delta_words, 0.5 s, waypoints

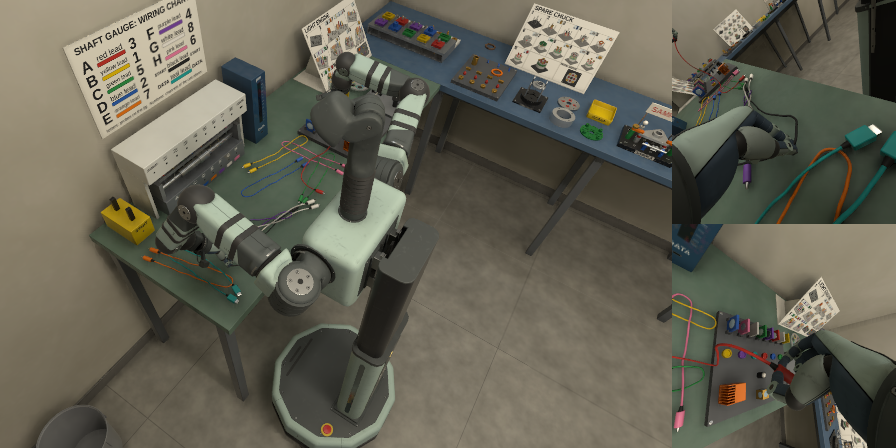R 89 995 1333, 19 98 5, -22 -1 97, 3, tips 14 26 91, 16 46 93, 6 38 53, -8 36 47. L -238 1210 767, 18 97 -19, -71 0 -70, 0, tips 11 -37 105, 14 -43 105, 5 -38 53, -8 -36 47. Base. Camera 2106, 7 79 62, 100 -8 0

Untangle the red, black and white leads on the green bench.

R left 114 down 57 near 135 cw 33 tipleft 14 close 3t501517490i504483488m500500500r500499501 L down 1t504474489i505523489m500500500r500501501 B500500500
